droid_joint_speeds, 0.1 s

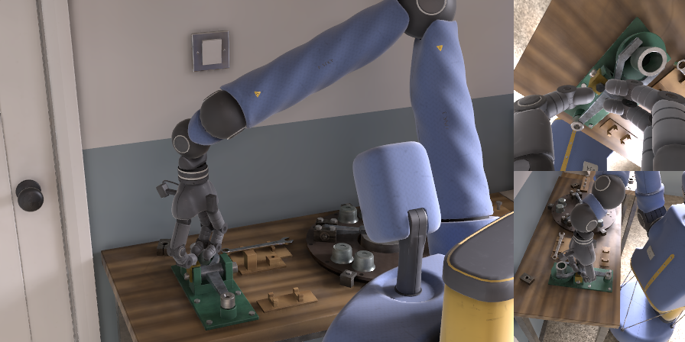R joints 160 12 -128 119 -38 52 -86, 541 34 83, 0 0 -100, 24 -97 0, 13, tips 0 -19 159, 15 17 160, -15 17 160. Torso joints 315. Camera -588 951 877, 67 -64 -38, -70 -72 -1

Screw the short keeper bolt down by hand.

[0.13, -0.09, -0.21, 0.01, 0.30, 0.04, -1.77, 0.91, 0.000, 0.000, 0.000, 0.000, 0.000, 0.000, 0.000, 0.000, 0.000, 0.003]
